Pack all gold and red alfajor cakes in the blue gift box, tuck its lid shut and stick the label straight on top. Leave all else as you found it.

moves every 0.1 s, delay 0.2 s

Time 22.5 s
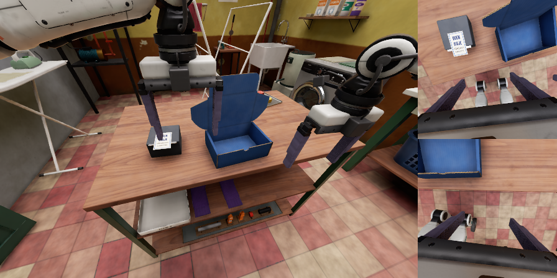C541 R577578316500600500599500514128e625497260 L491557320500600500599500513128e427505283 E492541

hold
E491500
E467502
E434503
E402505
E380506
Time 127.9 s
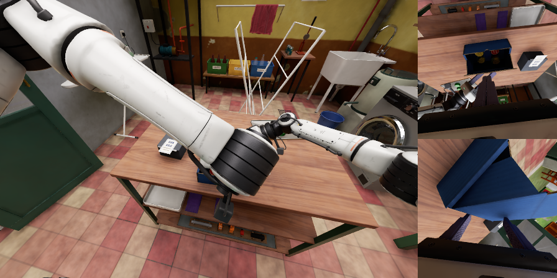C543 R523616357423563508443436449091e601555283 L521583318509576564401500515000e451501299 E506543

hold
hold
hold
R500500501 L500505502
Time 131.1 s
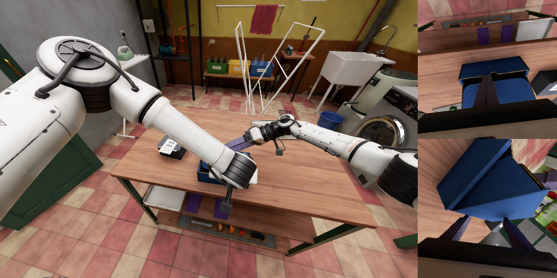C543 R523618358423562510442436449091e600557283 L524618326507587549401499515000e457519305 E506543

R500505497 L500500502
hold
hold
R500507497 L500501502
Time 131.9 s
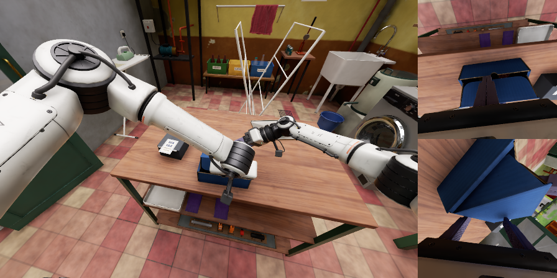C543 R523620358422562510442436450091e600558283 L524619326507590543401500515000e455520305 E506543

R500512497 L500501500
R500512497 L500500498
R500512497 L499500497
R500513497 L499499496
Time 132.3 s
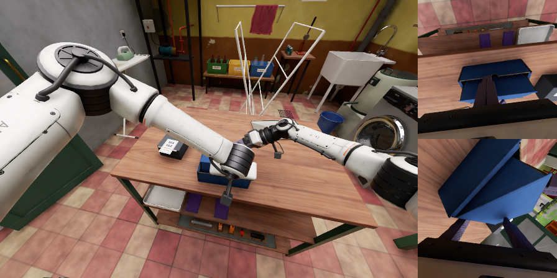C543 R523622358422562510442436450091e599559283 L524620326507590543401500516000e456520305 E506543

R500513497 L499498496
R500513498 L499495490
R500513498 L498491484e502490497
R500513498 L497485481
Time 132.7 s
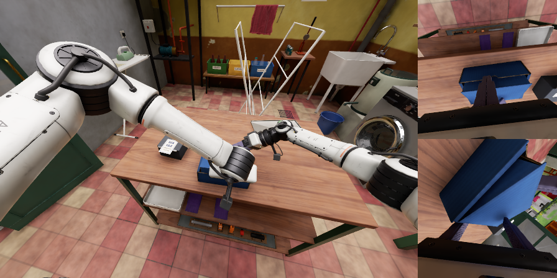C543 R523625358422562510443435450091e598561283 L524620324507590543401500515000e456520305 E506543

R500512498 L497479481500500500540
R500512498 L496476482
R500512498 L497474484
R500512498 L498477486
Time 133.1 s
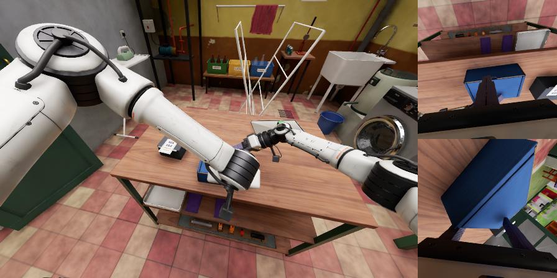C543 R523628358422562510443435450091e596562283 L522613316507590544401500515000e455514304 E506543

R500513498 L498483490
L499492495
hold
hold
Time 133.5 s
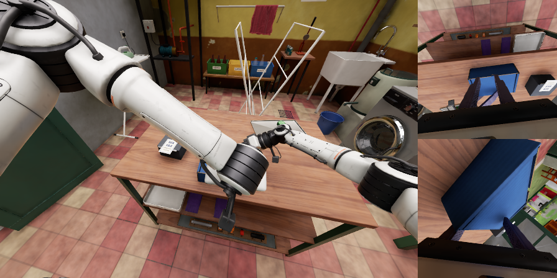C543 R523628359421560509444434450092e595563284 L521603310507590544401500515040e453508302 E506543

hold
hold
hold
L500501502
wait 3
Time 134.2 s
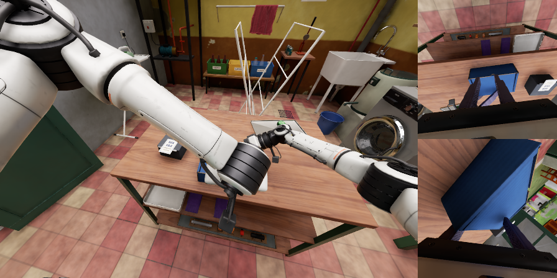C543 R523628358421560509444434450092e595563284 L521603309507590543401500515040e453508302 E506543

R501507499 L496501503499499498500
R502498501 L491502506499497496500e486499501
R505483503 L483504510499494492500e474501502
R509467505501500498500 L477505513499491489500
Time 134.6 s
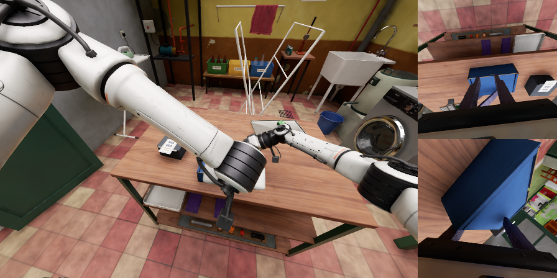C543 R523628358421561509444434450092e595563284 L520603310508590543401502514040e452508302 E506543

R515457504 L472507515499490487500
R522453503 L470507517499489485500
R531456501 L470507517499489485500
R538463498 L470507517499489485500e445519489
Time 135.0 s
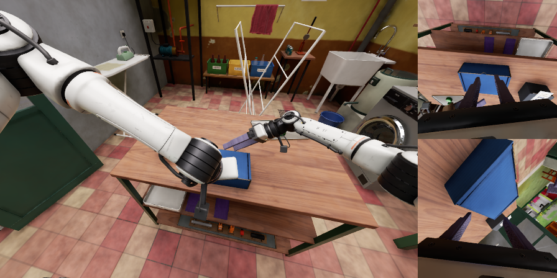C543 R529613360423563509442436449091e601556283 L509606316518588543402520500040e436511303 E506543

R540470496 L470507517499489485500e446519483
R536475496e515486491 L469507517499489486500e448521479
R526482497 L469506518499489486500e451522475
R516489498 L470506518499489485500e453528470
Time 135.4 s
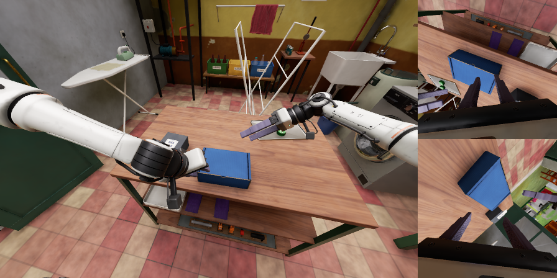C543 R545597359423563509442436449091e610547279 L496608324531583546411542484040e410519298 E506543

R507496499 L470507518499489485500e454531465
L469506519499489485500e461527463
L469505519499489485500e467524463
L468506518499488486500
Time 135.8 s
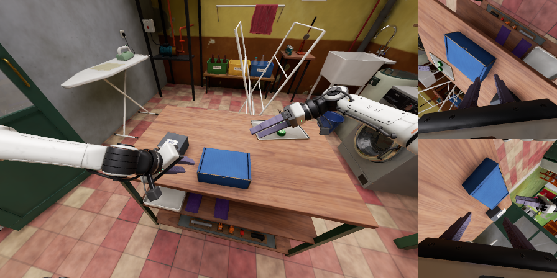C543 R551593358423563509442436449091e613544278 L482611332541576551427561468040e388531285 E506543

L468506518499488486500
L469505519500489485500
L468506519500489485500
L468505518499489485500e489512474
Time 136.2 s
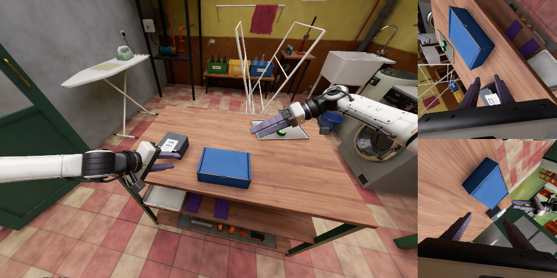C543 R551593358423563509442436449091e612544278 L468613340548566558450574456040e376539269 E506543

L470505517499490486500e492513478
L472505515499490488500e495512483
L480503512499493491500
L488502507500496494500
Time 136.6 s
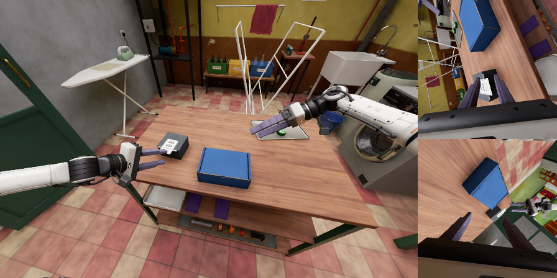C543 R551593358423563509442436449091e613544278 L454616348552556565475582449040e371545258 E506543

L494501504
L498500501500499500500
hold
L501500500
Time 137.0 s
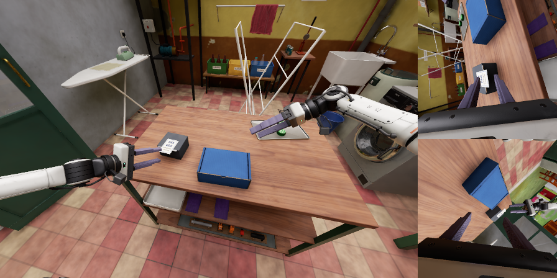C543 R551593358423563509442436449091e613544278 L449617351552552568484584448040e371547255 E506543

hold
L501502504
L502504508
L504505512500499500500
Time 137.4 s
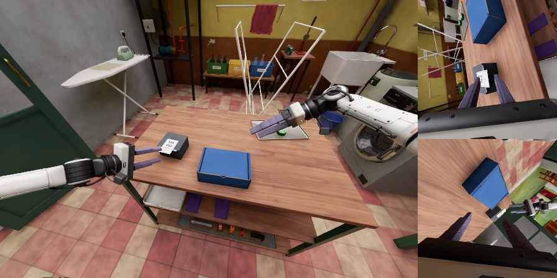C543 R551593358423563509442436449091e612544278 L450617351552552568484584448040e371547255 E506543

L504505516e506512510
L504503517
L504502515
L504500512
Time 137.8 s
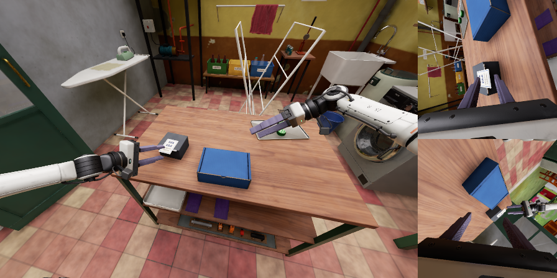C543 R551593358423563509442436449091e612544278 L451619357551552568484584447040e373550259 E506543

L503500509
hold
hold
hold
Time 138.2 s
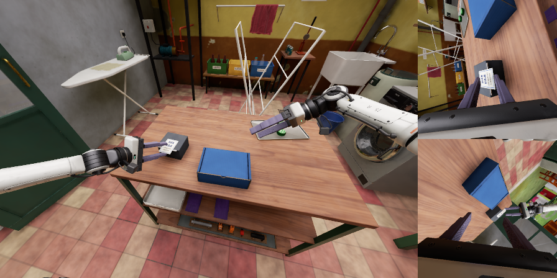C543 R551593358423563509442436449091e612544278 L453619362551552568484584448040e375551263 E506543

L500500500500500500493
L500500501e500504498
hold
L500500500500500500493
hold
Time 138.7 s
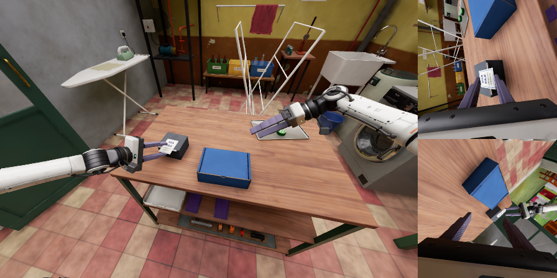C543 R551593358423563509442436449091e612544278 L453619362551552568484584447033e375552263 E506543

L500500500500500500493
hold
L500500500500500500493
hold
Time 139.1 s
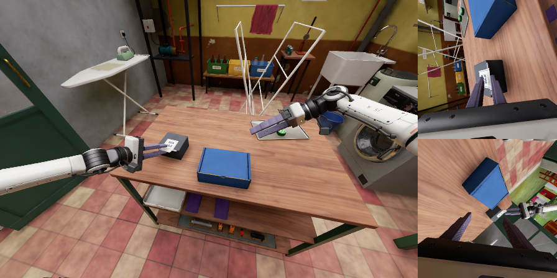C543 R551593358423563509442436449091e612544278 L453619362551552568484584447019e375553263 E506543

L500500500500500500496
hold
L500500500500500500497
hold
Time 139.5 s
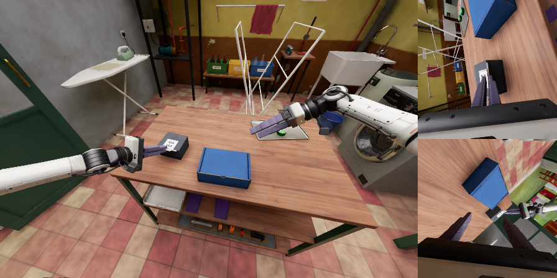C543 R551593358423563509442436449091e612544278 L453619362551552568484584447005e375553263 E506543

hold
hold
hold
hold
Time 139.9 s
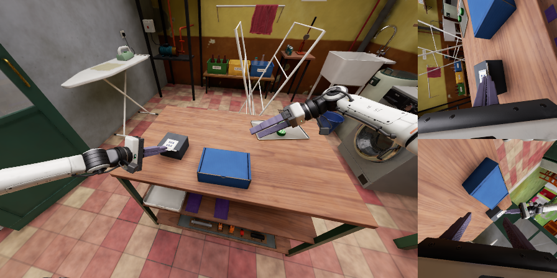C543 R551593358423563509442436449091e612544278 L453619362551553568484584448000e375552263 E506543

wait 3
L500496501
L501492502
L501490504
L501488505
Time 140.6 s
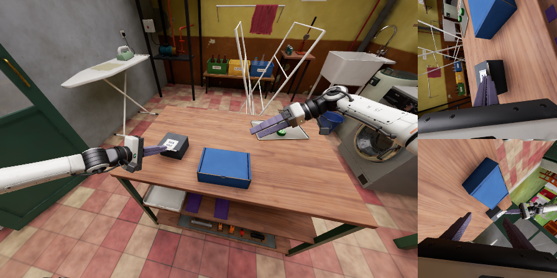C543 R551593358423563509442436449091e612544278 L453618362551553568484584448000e375552263 E506543

L500486503
L500482501
L501478500
L503477500
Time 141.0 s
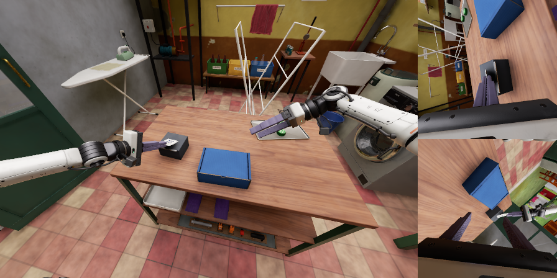C543 R551593358423563509442436449091e612544278 L453612363551553568484584447000e375549264 E506543

L514481497498499500500
L527485493496498501500e506499512
L537491490494498501500e511502520
L542497489493498501500e515506525
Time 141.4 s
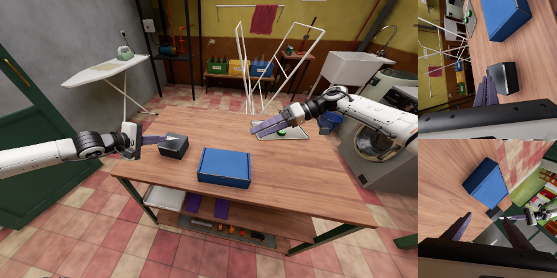C543 R551593358423563509442436449091e613544278 L458603362550554567485582445000e374546263 E506543

L544500489493498502500e519507529
L544499489494498502500
L544499488494497501500
L545500488493497501500
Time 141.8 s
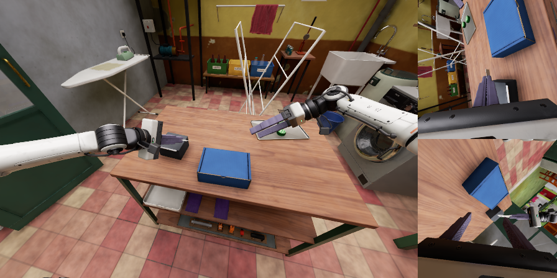C543 R551593358423563509442436449091e613544278 L476601358547562563485576437000e380548274 E506543

L544500488493498502500e533503532
L544499488493498502500e536500531
L544499488493498502500e539500529
L544499488494498501500
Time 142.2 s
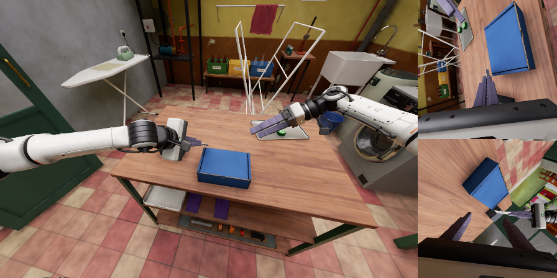C543 R551593358423563509442436449091e612544278 L496601352543569558486569429000e394551288 E506543

L541499489494497501500e542509520
L537499490494497501500e541510516
L527500492496499501500e530506510
L517499495498500501500
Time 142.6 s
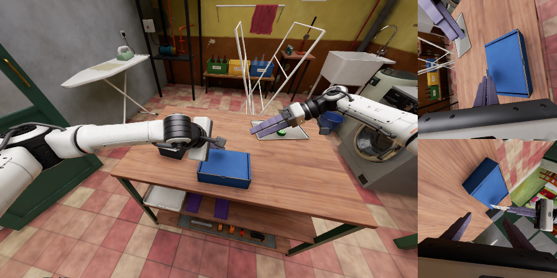C543 R551593358423563509442436449091e612544278 L515601347539576552487561422000e412553299 E506543

L507499498499500500500
L502500500
hold
hold
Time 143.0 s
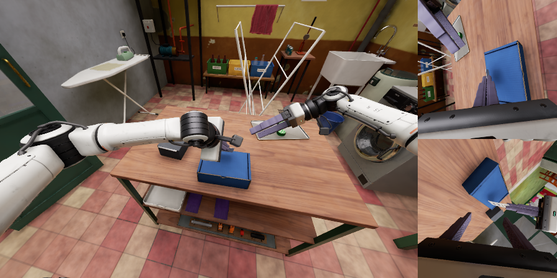C543 R551593358423563509442436449091e612544278 L521601345538578550487558420000e422555303 E506543

hold
hold
L500500499
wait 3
L500505500498500500500
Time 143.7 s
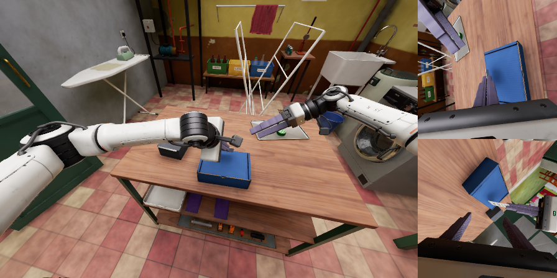C543 R551593358423563509442436449091e612544278 L522601345538578550487558420000e422555303 E506543

L500511501497500500500
L500513500495501501500
L500514499492501502500
L500512497488500502500
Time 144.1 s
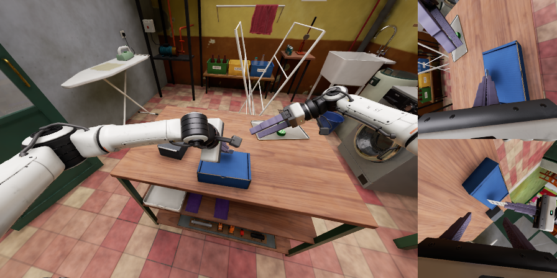C543 R551593358423563509442436449091e612544278 L522604345538579547487555418000e422556302 E506543

L500511496485500503500
L499510496483500503500
L499510495483500503500
L499510495483500503500
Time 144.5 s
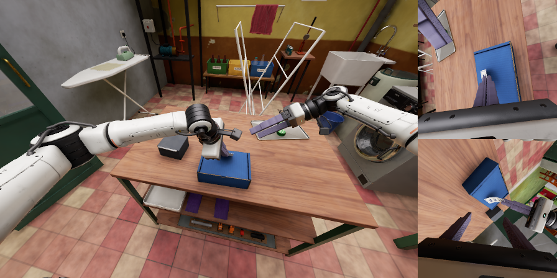C543 R551593358423563509442436449091e612544278 L521609344535589531485538409000e425556303 E506543

L500509496482500503500
L500510497482500503500
L500510498483500503500
L499509498484500503500
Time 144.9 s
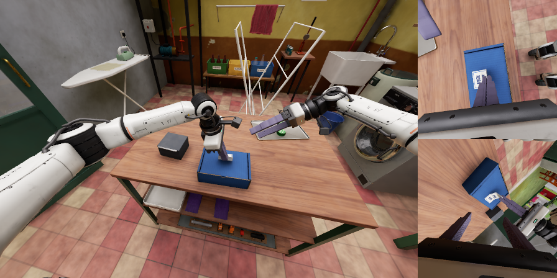C543 R551593358423563509442436449091e612544278 L521613342530595505483510402000e432555305 E506543

L499508498486500503500
L500506499490500502500
L500504500494499501512
hold
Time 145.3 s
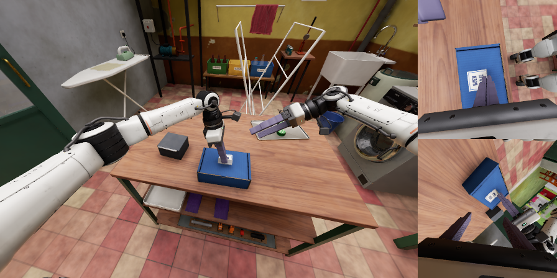C543 R551593358423563509442436449091e612544278 L521617341527595482483486402000e444555306 E506543

L500501500500500500500
L500500501500500500500
hold
hold
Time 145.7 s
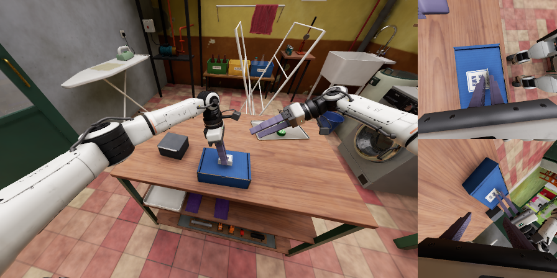C543 R551593358423563509442436449091e612544278 L521618341526594478484482403012e447555306 E506543

hold
L500503500
L500507500
L500509500
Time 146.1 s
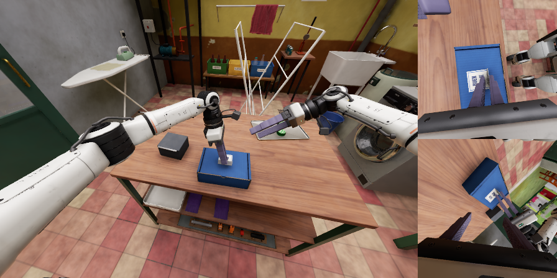C543 R551593358423563509442436449091e612544278 L521618341526594478484482403012e447555306 E506543

L500511500
hold
L499510499500500501509
L499509496
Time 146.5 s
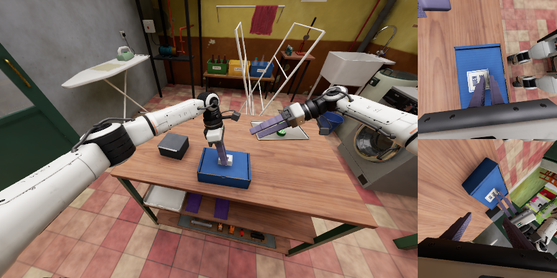C543 R551593358423563509442436449091e613544278 L521619342527594478484482403013e448556306 E506543

L498508494500500501519
L498507494
L499503495500500500515
L499503494
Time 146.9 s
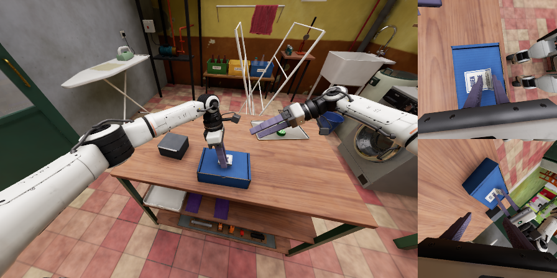C543 R551593358423563509442436449091e612544278 L521620340526594478483482403031e447557305 E506543

L498503494499500500511
L498503492
L497503493
L498504494
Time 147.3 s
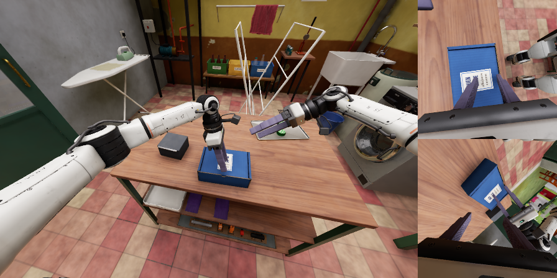C543 R551593358423563509442436449091e612544278 L521620338527594479483483403053e444557305 E506543

L499503497
L499498498
L499493498499500501500
L500490502502500502500
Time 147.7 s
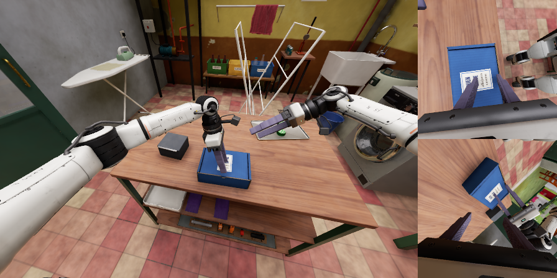C543 R551593358423563509442436449091e612544278 L520620336527594479483483403053e442558305 E506543

L501491506505500503500
L502497510508500504500
L503501513511500505500
L503503513512501505500
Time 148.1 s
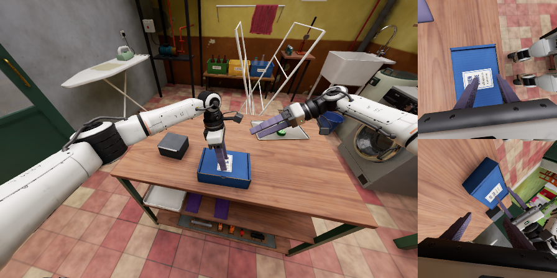C543 R551593358423563509442436449091e612544278 L520616338523596484484487402053e443555306 E506543

L502505511510501505500
L501508507506500503500
L500511503503500501500
L500512501
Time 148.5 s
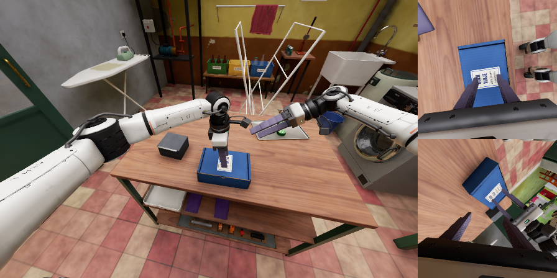C543 R551593358423563509442436449091e612544278 L521618343516599499483502401053e445553306 E506543

L500510500
L500506500
hold
hold
